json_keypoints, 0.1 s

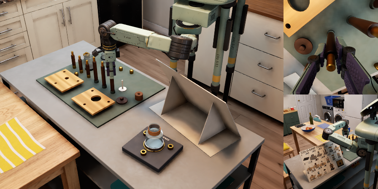R 568 -242 924, 0 0 -100, -74 -67 0, 18. Base. Camera 1671 692 1828, -67 -46 -58, -56 83 -1
{"arm": {"points": [568.6, -242.9, 1044.2, 582.4, -229.7, 924.3, 554.3, -255.2, 924.2]}, "base": [0.0, 0.0, 0.000]}

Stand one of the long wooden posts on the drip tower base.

{"arm": {"points": [568.3, -243.1, 1047.8, 579.9, -231.9, 927.8, 556.6, -253.1, 927.7]}, "base": [0.1, 0.0, 0.000]}
